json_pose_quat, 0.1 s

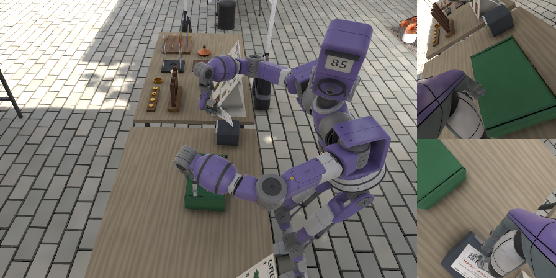R 420 -327 195, -71 0 -71, 71 0 -71, 0, tips 15 39 124, 21 50 125, 3 49 124, -13 47 122. L 575 60 144, -5 21 -98, 4 98 21, 96, tips 15 12 123, 21 -106 124, 4 -106 125, -13 -107 122. Base. Camera 647 856 1108, -12 -73 -67, -99 14 1
{"right": {"position": [0.420, -0.327, 0.195], "rotation": [0.271, -0.652, -0.654, 0.272], "gripper": 0.000, "thumb": [0.015, 0.039, 0.124], "index": [0.021, 0.050, 0.125], "middle": [0.003, 0.049, 0.124], "ring": [-0.013, 0.047, 0.122]}, "left": {"position": [0.575, 0.060, 0.144], "rotation": [0.025, -0.020, -0.994, -0.105], "gripper": 0.096, "thumb": [0.015, 0.012, 0.123], "index": [0.021, -0.106, 0.124], "middle": [0.004, -0.106, 0.125], "ring": [-0.013, -0.107, 0.122]}, "base": [0.000, 0.000, 0.000]}

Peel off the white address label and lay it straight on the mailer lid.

{"right": {"position": [0.426, -0.305, 0.198], "rotation": [0.247, -0.595, -0.706, 0.293], "thumb": [0.016, 0.050, 0.120], "index": [0.020, 0.045, 0.122], "middle": [0.004, 0.045, 0.122], "ring": [-0.013, 0.048, 0.122]}, "left": {"position": [0.575, 0.060, 0.145], "thumb": [0.015, 0.013, 0.123], "index": [0.021, -0.105, 0.124]}}
